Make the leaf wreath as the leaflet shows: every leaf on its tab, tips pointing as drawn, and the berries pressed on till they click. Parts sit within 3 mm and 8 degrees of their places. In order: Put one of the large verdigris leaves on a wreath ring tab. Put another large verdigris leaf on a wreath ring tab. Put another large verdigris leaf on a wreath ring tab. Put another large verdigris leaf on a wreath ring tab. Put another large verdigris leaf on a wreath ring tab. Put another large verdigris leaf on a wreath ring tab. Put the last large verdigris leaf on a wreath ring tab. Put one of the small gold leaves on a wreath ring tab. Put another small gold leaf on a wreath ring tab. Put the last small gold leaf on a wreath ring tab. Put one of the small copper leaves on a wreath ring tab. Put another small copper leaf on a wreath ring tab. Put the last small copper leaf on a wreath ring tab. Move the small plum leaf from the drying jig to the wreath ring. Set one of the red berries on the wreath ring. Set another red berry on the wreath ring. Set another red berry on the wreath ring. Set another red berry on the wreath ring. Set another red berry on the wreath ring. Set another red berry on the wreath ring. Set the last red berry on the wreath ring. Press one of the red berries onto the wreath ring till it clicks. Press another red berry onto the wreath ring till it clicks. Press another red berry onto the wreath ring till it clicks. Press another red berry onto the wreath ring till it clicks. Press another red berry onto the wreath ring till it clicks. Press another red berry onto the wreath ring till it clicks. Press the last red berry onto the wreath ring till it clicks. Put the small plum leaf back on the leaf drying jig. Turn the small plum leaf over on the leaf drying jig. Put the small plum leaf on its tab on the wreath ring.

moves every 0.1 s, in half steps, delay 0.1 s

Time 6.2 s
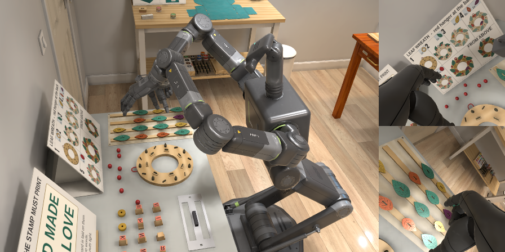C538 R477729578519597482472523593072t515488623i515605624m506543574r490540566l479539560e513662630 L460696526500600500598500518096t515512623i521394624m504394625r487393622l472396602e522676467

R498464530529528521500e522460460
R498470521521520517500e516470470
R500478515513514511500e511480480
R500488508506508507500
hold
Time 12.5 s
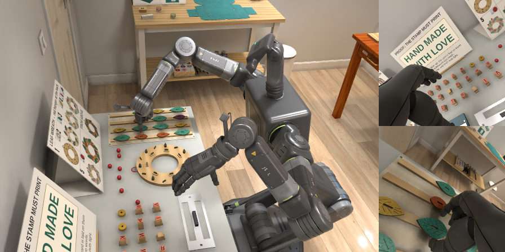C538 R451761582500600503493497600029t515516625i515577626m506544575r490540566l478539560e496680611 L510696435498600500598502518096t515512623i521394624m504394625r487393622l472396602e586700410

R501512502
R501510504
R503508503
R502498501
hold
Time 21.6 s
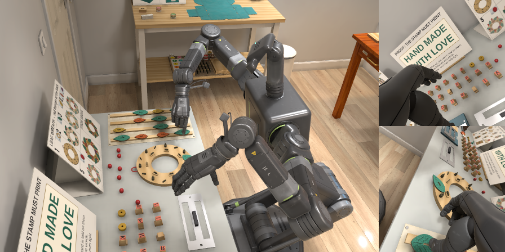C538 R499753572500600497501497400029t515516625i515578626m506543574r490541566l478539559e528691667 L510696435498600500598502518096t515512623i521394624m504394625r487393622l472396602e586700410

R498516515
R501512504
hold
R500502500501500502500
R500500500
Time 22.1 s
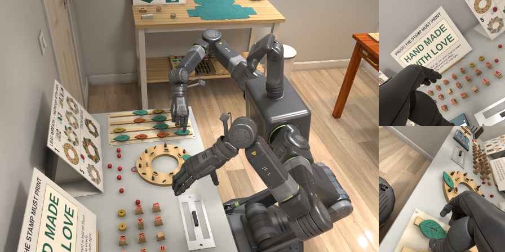C538 R499756577501600497511497401029t515516625i515578626m506543574r490541566l478539559e529696669 L510696435497600500598503518096t515512623i521394624m504394625r487393622l472396602e586700410

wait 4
R502498499
hold
hold
hold
R502514499
R502528499
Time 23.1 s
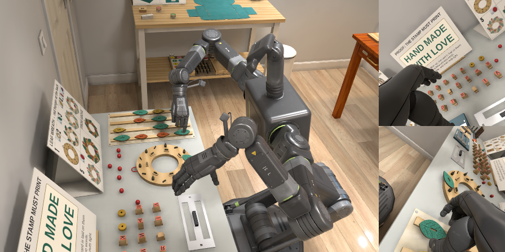C538 R499756577500600498511498401029t515516625i515578626m506543574r490541566l478539559e529696669 L510696435497600500598503518096t515512623i521394624m504394625r487393622l472396602e586700410

R504536499
R502528501
R502518501
hold
hold
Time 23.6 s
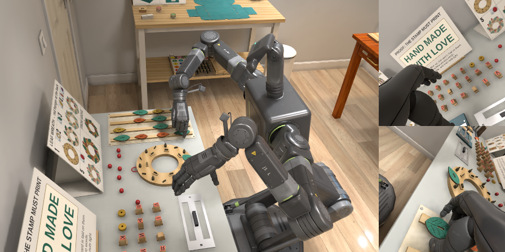C538 R499763577500600498511498401029t515516625i515578626m506543574r490541566l478539559e527698669 L510696435498600500598502518096t515512623i521394624m504394625r487393622l472396602e586700410

hold
Rt500506500i500494500
hold
Rt500506500i500494500
Rt500506500i500493500
Rt500502499i500496499
Rt501504499i501495499m500500498r500500499l501500499
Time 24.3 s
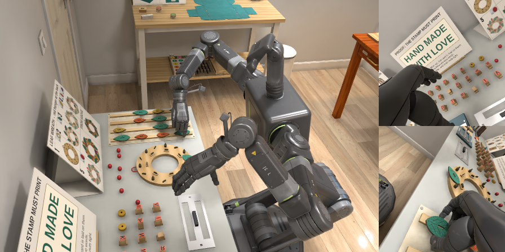C538 R499763577500600498511498401021t515522625i515572626m506543574r490541566l478539559e527698669 L510696435497600500598503518096t515512623i521394624m504394625r487393622l472396602e586700410

R500488500m500500497r500500497l501500498
R500468500t500505499m500500497
R502450493502494499500i500496499m500500497r500500497l500500498e496480493
R502446479502486499500e479468479
R503454453502470499500e449464454
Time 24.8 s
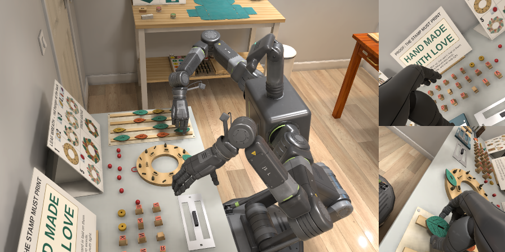C538 R499758576500600498512498401021t515522625i515571626m506544570r490540563l479539557e528697668 L510696435497600500598503518096t515512623i521394624m504394625r487393622l472396602e586700410

R504470426502454501500e420466423
R505484401502438501500e399468394
R506492384500428500500e391478367
R508498375500422500500e395494345
R508498371500418500500e407506329
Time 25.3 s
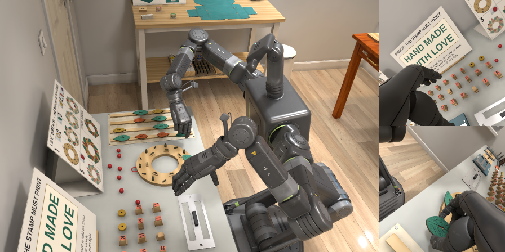C538 R500752558500600500551500414021t515522624i515571625m506544569r490540562l479539556e509689648 L510696435498600500598502519096t515512623i521394624m504394625r487393622l472396602e586700410

R508498375501420502500e429512325
R510498374501420502500e448520319
R509502379499424502500e467528320
R507508388499430502500e485544332
R506514411499442502500e500542363
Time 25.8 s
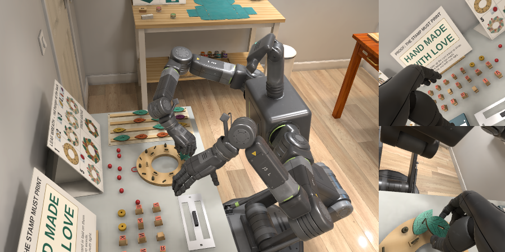C538 R502752526499600501594501466021t515522624i515571625m506544569r490540562l479539556e492692605 L510696435498600500598502518096t515512623i521394624m504394625r487393622l472396602e586700410

R507524438501458504500
R503528468501476504500
R502528487
R499522498
R501512502
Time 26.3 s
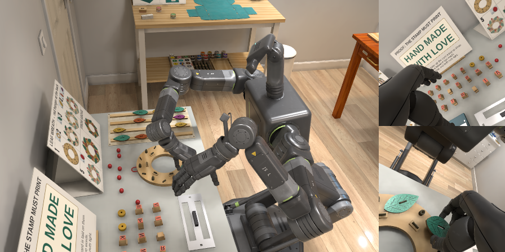C538 R502757511498600501600502498021t515522624i515571625m506544569r490540562l479539556e493700582 L510696435497600500598503518096t515512623i521394624m504394625r487393622l472396602e586699410

R501502502498500501500
hold
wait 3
R501498504
hold
hold
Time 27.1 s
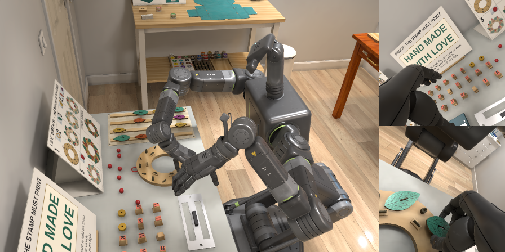C538 R502759511498600500600502498021t515522624i515571625m506544569r490540562l479539556e493701582 L510696435498600500598502518096t515512623i521394624m504394625r487393622l472396602e586699410

hold
R501498504500498500500
R500500506500496500500
R500502506
R501504504
R501506502
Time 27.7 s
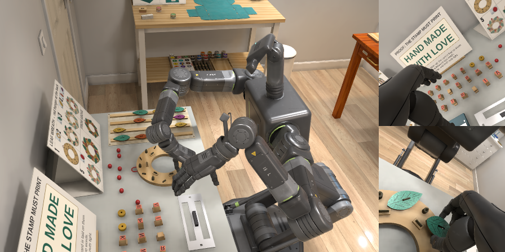C538 R502760512498600500600502499021t515522624i515571625m506544569r490540562l479539556e493701583 L510696435498600500598502518096t515512623i521394624m504394625r487393622l472396602e586699410

R501506502
R501504502
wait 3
Rt500502500i500498500
Rt500499500i500499500
Ri500501500
Rt500498500i500502500
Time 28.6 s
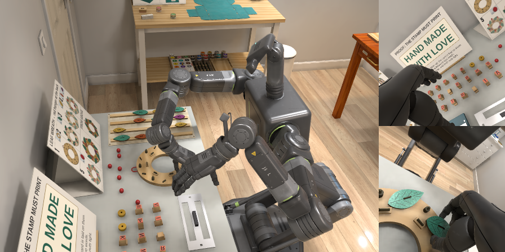C538 R502761512498600500600502499022t515521625i515572626m506544569r490540562l479539556e493702583 L510696435497600500598502518096t515512623i521394624m504394625r487393622l472396602e586699410

Rt500498500i500503500
Rt500497500i500503500
Rt500497500i500504500m500500502r500500502l500500502
Rm500500503
Rm500500504r500500502
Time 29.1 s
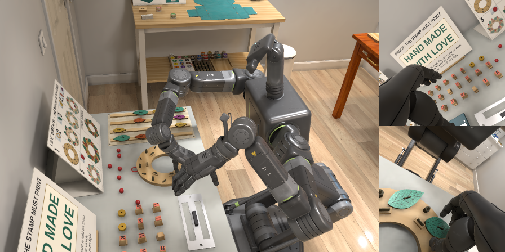C538 R502761512498600500600502499028t515517625i515577626m506543571r490540563l479539557e493702583 L510696435498600500598502518096t515512623i521394624m504394625r487393622l472396602e586699410

Rr500500502l500500502
R502488501r500500502
R502472501
R501458510500502500500e502474506
R499456525499508498500
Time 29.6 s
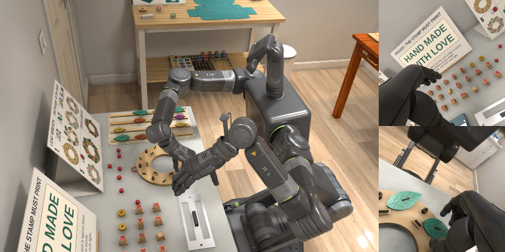C538 R502758512498600500600502499029t515517625i515578626m506543574r490540566l478539559e493701583 L510696435498600500598502518096t515512623i521394624m504394625r487393622l472396602e586699410

R497464553499520498500
R495476583499532498500e491482605
R492486609499542498500e498484636
R490492626499550498500e510488657
R490496632499554498500e527494665
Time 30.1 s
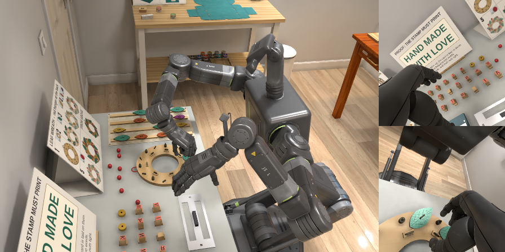C538 R500752529499600500597501476029t515517625i515578626m506543574r490540566l478539559e492696602 L510696435498600500598502518096t515512623i521394624m504394625r487393622l472396602e586700410

R489498636499556498500e543500664
R489496636499554498500e560502658
R490500638499554498500e575508651
R489498634499554498500e589514641
R489498636499554498500e602516631
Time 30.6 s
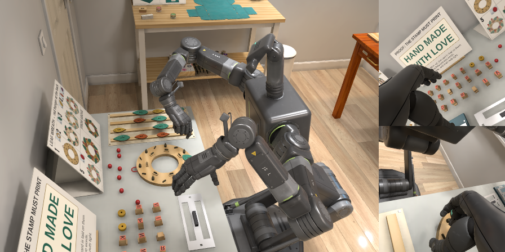C538 R497752562500600499576500435029t515517625i515578626m506543574r490540566l478539559e503695643 L510696435498600500598502518096t515512623i521394624m504394625r487393622l472396602e586700410

R489498636499554498500
R490500638499554498500
R489498636502554499500
R489498634500554500500
R491500627500552500500
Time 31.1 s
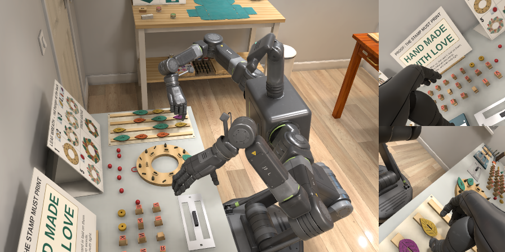C538 R494751596500600499538499408029t515517625i515578626m506543574r490540566l478539559e531702671 L510696435497600500598503518096t515512623i521394624m504394625r487393622l472396602e587699410

R491504619499548498500
R493508598499540498500
R493514571500528500500
R495516541502516499500
R498516515502506499500
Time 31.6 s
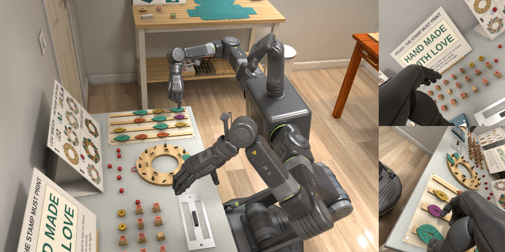C538 R492754620500600497505497400029t515517625i515578626m506543574r490540566l478539559e554710681 L510696435497600500598503518096t515512623i521394624m504394625r487393622l472396602e587699410

R499514502
hold
hold
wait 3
R501498498
R501498496
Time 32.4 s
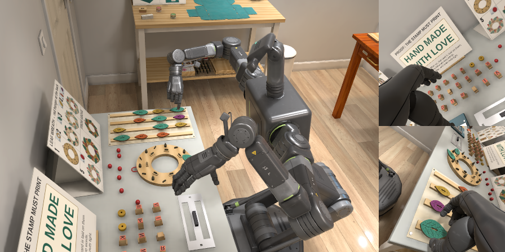C538 R492756621500600498504498400029t515517625i515578626m506543574r490540566l478539559e555710681 L510696435497600500598503518096t515512623i521394624m504394625r487393622l472396602e587699410

hold
hold
hold
R500516500500496500500
R501530502500492500500
R501536502
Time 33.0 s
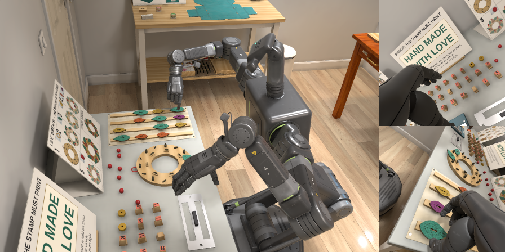C538 R492757620500600498504498400029t515517625i515578626m506543574r490540566l478539559e555710681 L510696435497600500598503518096t515512623i521394624m504394625r487393622l472396602e587699410

R501530502
R500518500
hold
hold
hold
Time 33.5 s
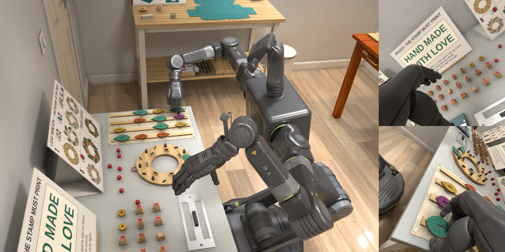C538 R492763620501600498507498400029t515517625i515578626m506543574r490540566l478539559e554710681 L510696435497600500598503518096t515512623i521394624m504394625r487393622l472396602e587699410

Rt500505500i500494500
hold
Rt500505500i500494500
Rt500505500i500494500
Rt500501500i500498500
Rt501503499i501495499m500500499r500500499l501500499
R502488499m500500497r500500497l501500498
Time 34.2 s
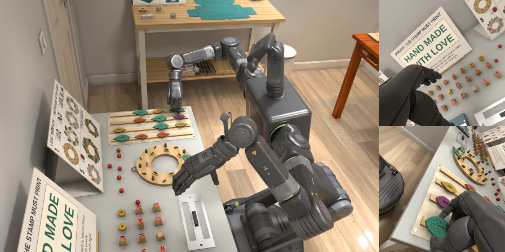C538 R492763620500600498507498400021t515521625i515572626m506543574r490540566l478539559e554710681 L510696435497600500598503518096t515512623i521394624m504394625r487393622l472396602e587699410

R502468499501500502500t500506499i500494499l500500497
R498452494501504502500m500500497r500500498
R495446483500514500500
R489454462502532499500r500501499l500501499
R482468439502550499500
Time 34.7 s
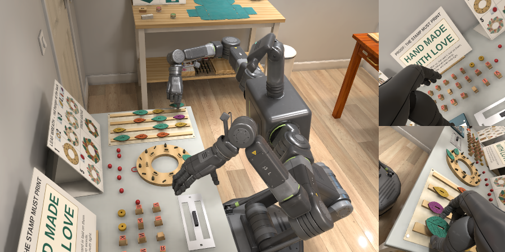C538 R491754618500600498501498400021t515521624i515571626m506544570r490540563l478539556e554710681 L510696435497600500598503518096t515512623i521394624m504394625r487393622l472396602e587699410

R477484421502564499500
R473492414500572500500
R473498412500574500500
R475498414500572500500e443476481 Le501500502
R476498415500570500500e426466474
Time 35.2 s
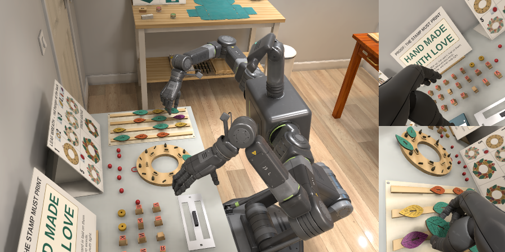C538 R485752599500600500448500415021t515521624i515571626m507543569r490541562l478540556e548708679 L510696435497600500598503518096t515512623i521394624m504394625r487393622l472396602e586699410

R476496415501570502500e409456458
R474500416501572502500e395460439
R472498410500576500500e376460417
R470498404500582500500e363456387 Le504498501
R469498401500584500500e363456358
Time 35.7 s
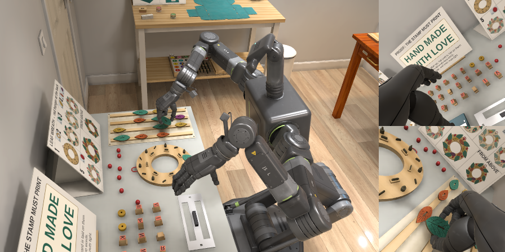C538 R479752578501600500408501460021t515521624i515571626m507543569r490541562l478540556e525699667 L510696435497600500598503519096t515512623i521394624m504394625r487393622l472396602e586700410

R468496397500588500500e375454334
R472502402500584500500
R474506410500578500500
R478512423498566501500
R484520446498548501500
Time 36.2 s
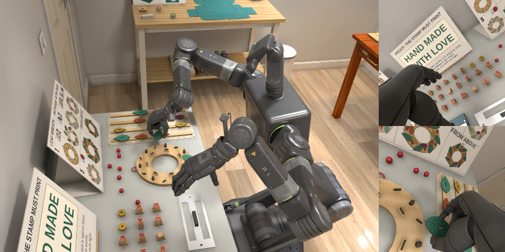C538 R471752554502600500404502528021t515521624i515571626m507543569r490541562l478540556e498691629 L510696434498600500598502518096t515512623i521394624m504394625r487393622l472396602e586700410

R491528469500530500500
R497530488500514500500
R499526498
Re499502496
hold
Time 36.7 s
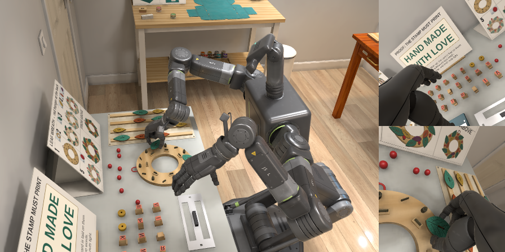C538 R469759548502600499411502546021t515521624i515571626m507543569r490541562l478540556e493695614 L510696435497600500598503518096t515512623i521394624m504394625r487393622l472396602e586700410

hold
hold
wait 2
R501498504
R502498506
hold
